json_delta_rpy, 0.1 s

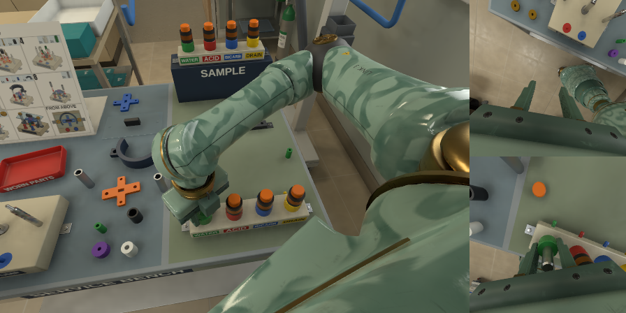R 326 -120 905, 0 0 -100, 9 -100 0, 34. L 398 366 1082, 0 0 -100, -35 -94 0, 47. Base. Head -39 52. Camera 128 -46 1357, 48 -39 -79, -63 -78 0

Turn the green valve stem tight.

{"right": {"rotation": {"roll": 0.1, "pitch": 0.0, "yaw": -2.7}, "grip": 0.41}}
